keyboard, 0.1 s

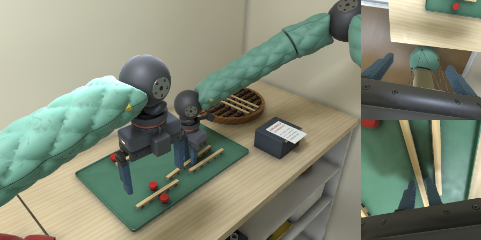R 3 743 918, 0 100 0, 73 0 -68, 23. L -70 472 537, 0 100 0, 81 0 59, 110. Camera 769, -2 54 84, 100 4 0

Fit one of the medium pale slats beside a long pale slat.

R> d1 x23
